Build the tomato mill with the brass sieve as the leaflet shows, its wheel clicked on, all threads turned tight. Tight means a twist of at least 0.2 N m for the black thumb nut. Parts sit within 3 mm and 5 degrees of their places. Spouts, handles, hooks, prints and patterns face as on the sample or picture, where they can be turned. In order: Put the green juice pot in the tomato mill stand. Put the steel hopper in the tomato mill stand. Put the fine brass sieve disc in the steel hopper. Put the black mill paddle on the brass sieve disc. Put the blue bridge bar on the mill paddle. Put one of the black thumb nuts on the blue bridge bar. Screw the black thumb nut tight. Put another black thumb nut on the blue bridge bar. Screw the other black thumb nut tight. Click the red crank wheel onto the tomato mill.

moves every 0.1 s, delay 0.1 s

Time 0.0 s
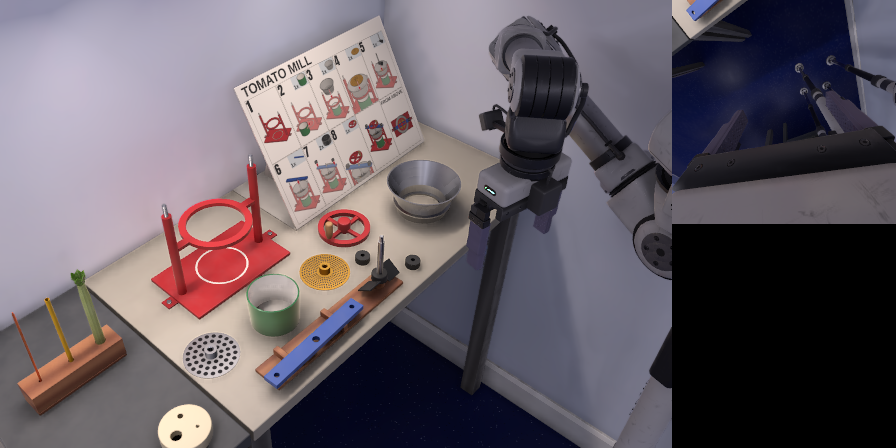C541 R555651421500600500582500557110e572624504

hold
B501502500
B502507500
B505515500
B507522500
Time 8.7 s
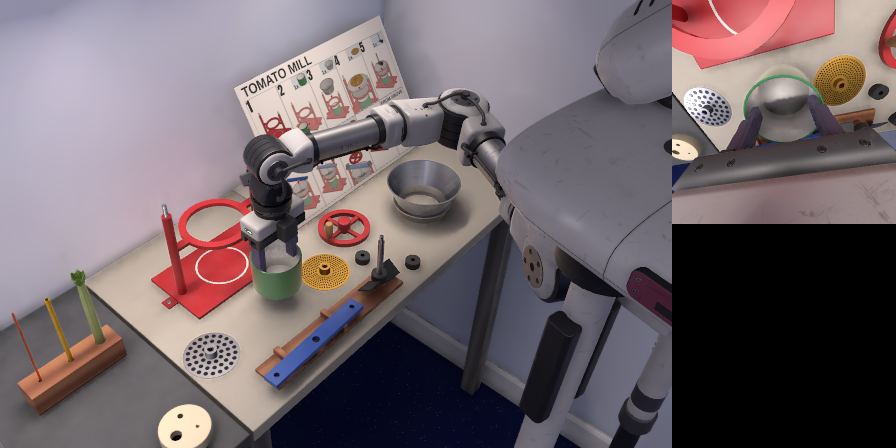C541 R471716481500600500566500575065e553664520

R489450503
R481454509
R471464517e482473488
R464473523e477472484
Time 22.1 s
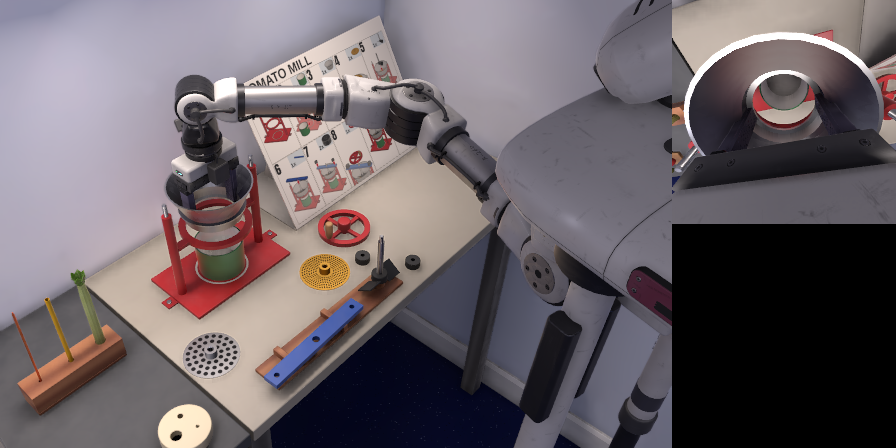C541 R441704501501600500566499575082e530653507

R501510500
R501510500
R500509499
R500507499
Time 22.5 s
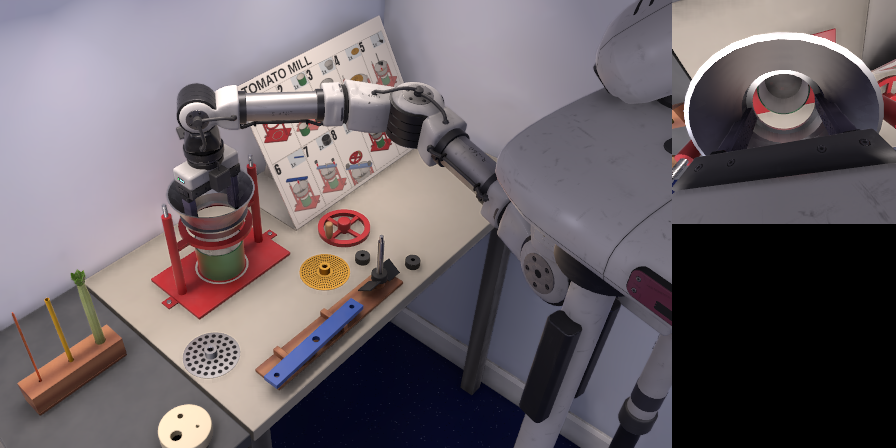C541 R441708501501600501566499575082e531655508

hold
hold
hold
R500503500
R500507500
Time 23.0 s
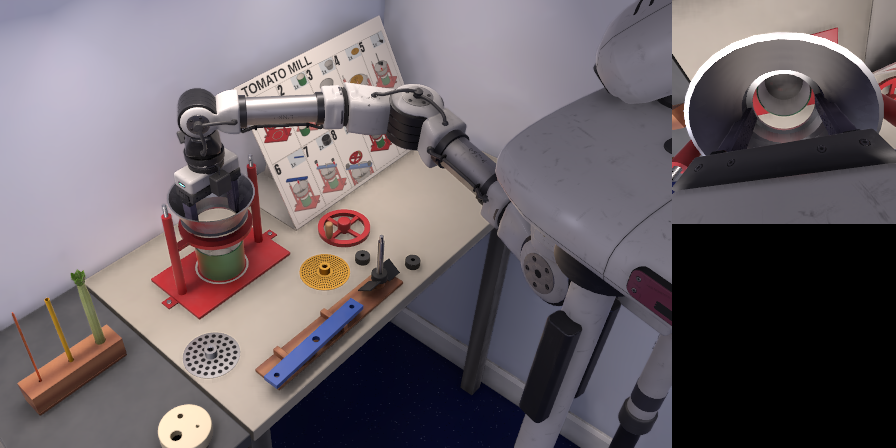C541 R441710501501600500566499575082e531656508

R500510500
R500509500
R500505500
hold
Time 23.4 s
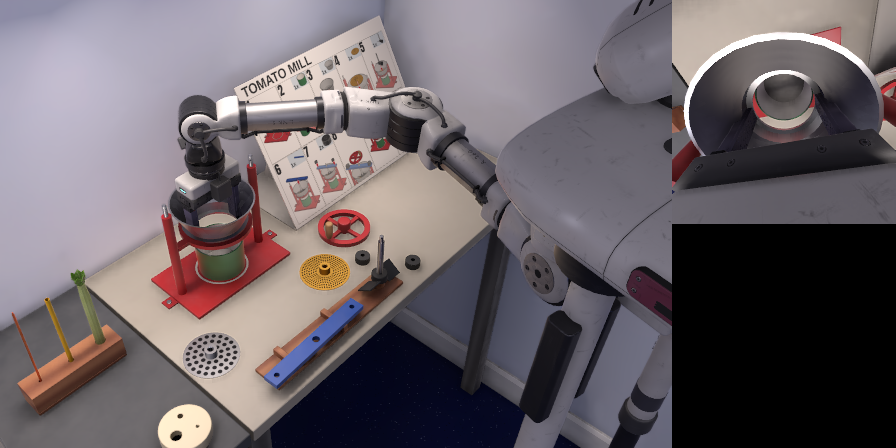C541 R441714501501600500566499575082e531658508

hold
R501500500500500500490
R501500500500500500490
R500500500500500500490
hold
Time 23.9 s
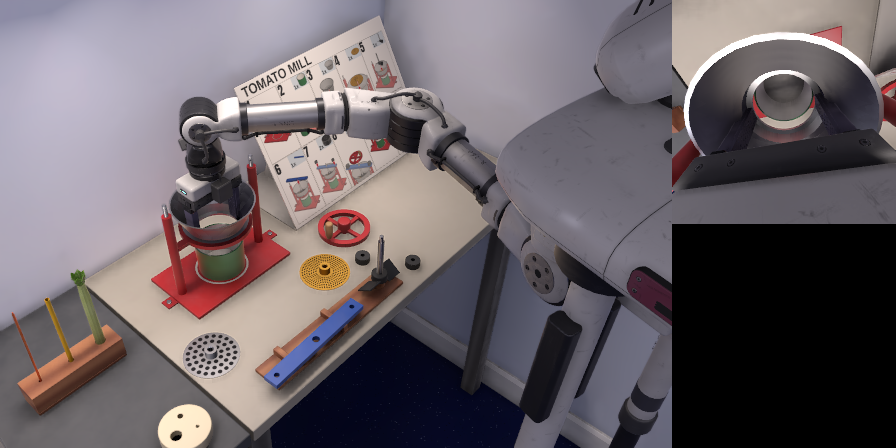C541 R441714501501600500566499575079e531658509

R500500500500500500491
hold
hold
hold
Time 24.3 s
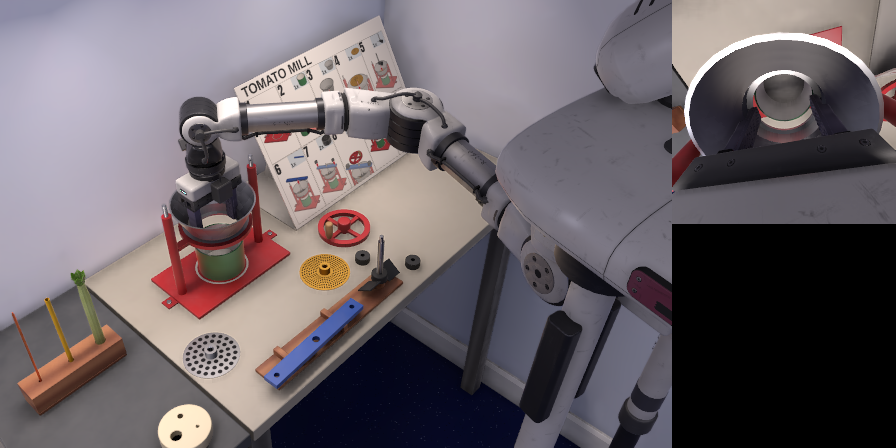C541 R441714501501600500566499575063e531658509

hold
hold
R500493500
R500484500
R500470500
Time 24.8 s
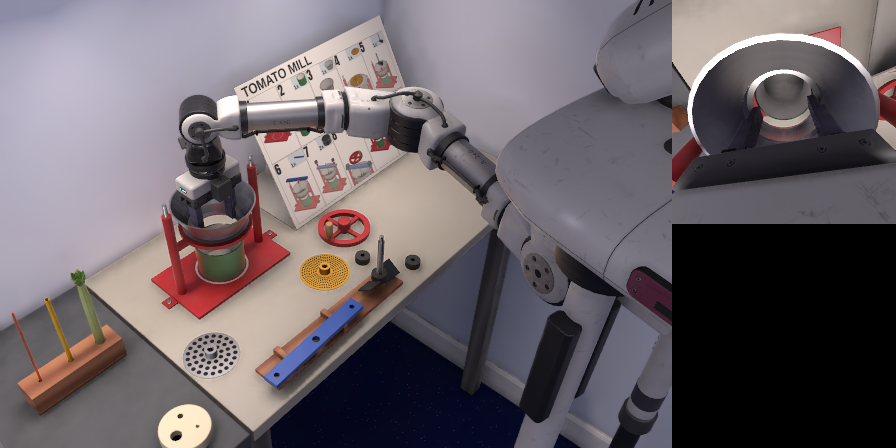C541 R441711501501600500566499575063e531657508

R501459499500500500477
R508452496
R519455493
R535472490
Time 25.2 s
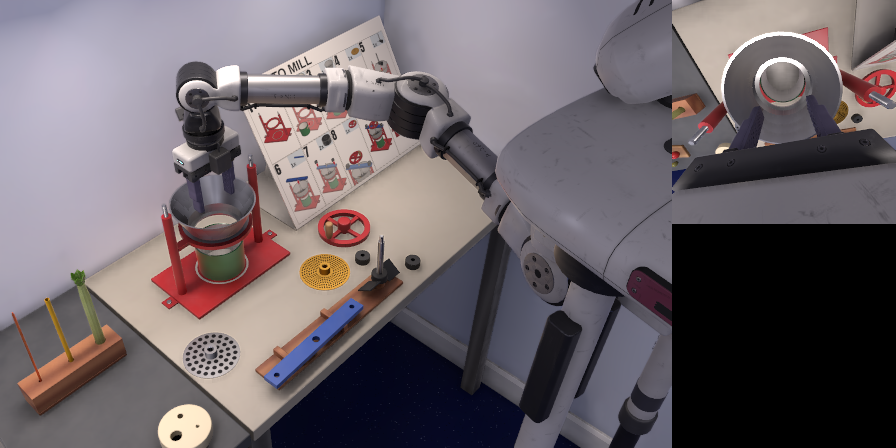C541 R443695500501600501566499575053e532650507

R547490488500499500500
R553505489
R554513491499499500500
R553520494499499500500
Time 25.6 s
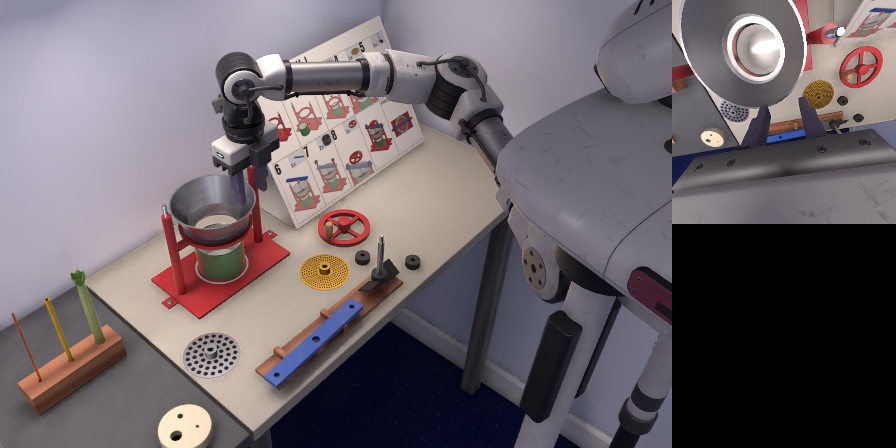C541 R466692495500600501565499576040e553646517

R552524497
R548530501499499499500
R543537505
R532545507500499499500
